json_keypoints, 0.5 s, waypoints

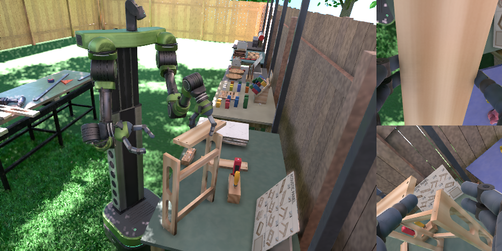R 584 -340 1317, 88 39 -27, 20 -81 -54, 54, tips 0 -36 145, 12 35 146, -12 35 146. L 639 -48 1295, 5 -5 -100, 99 14 4, 82, tips 0 49 145, 12 -51 147, -12 -51 147. Base. Camera 1295 -893 1867, -59 67 -46, 73 68 6
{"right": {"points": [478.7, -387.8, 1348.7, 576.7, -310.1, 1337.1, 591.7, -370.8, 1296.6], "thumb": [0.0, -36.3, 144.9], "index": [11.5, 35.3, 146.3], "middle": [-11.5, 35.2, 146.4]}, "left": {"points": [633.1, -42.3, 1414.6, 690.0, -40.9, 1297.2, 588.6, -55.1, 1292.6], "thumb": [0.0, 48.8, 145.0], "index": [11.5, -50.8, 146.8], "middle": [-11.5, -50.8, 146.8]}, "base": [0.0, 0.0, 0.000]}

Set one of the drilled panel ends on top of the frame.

{"right": {"points": [478.5, -400.0, 1341.2, 576.3, -321.1, 1337.7, 590.5, -376.5, 1289.2], "thumb": [0.0, -35.9, 145.0], "index": [11.5, 35.6, 146.3], "middle": [-11.5, 35.5, 146.4]}, "left": {"points": [645.1, -97.3, 1388.2, 688.3, -95.3, 1268.0, 600.9, -98.3, 1268.4], "thumb": [0.0, 18.7, 140.9], "index": [11.5, -24.8, 144.8], "middle": [-11.5, -24.7, 144.7]}, "base": [0.1, -0.4, 0.000]}
